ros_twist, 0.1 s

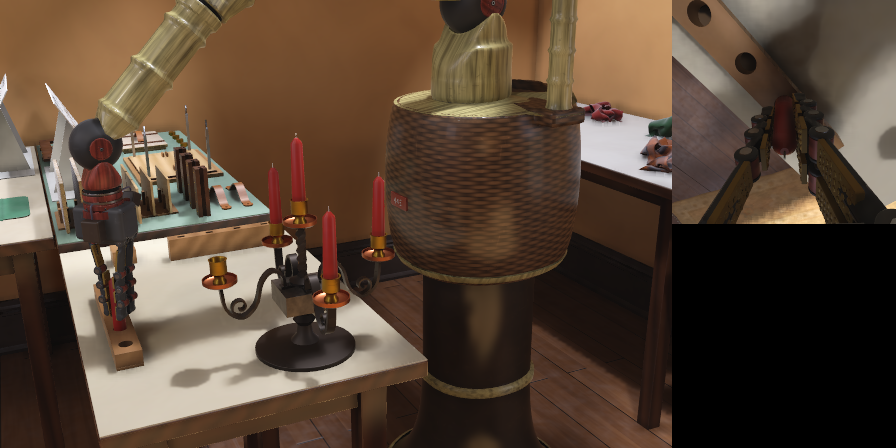R 778 30 836, 0 0 -100, -74 67 0, 18. Base. Camera 958 1289 1378, -41 -86 -32, -90 44 -3

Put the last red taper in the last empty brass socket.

twist: {linear: {x: 0.001, y: 0.000, z: 0.079}, angular: {x: 0.00, y: 0.00, z: 0.00}}
gripper: {position: 0.000}
cmd_vel: {linear: {x: 0.000, y: 0.000}, angular: {z: 0.00}}
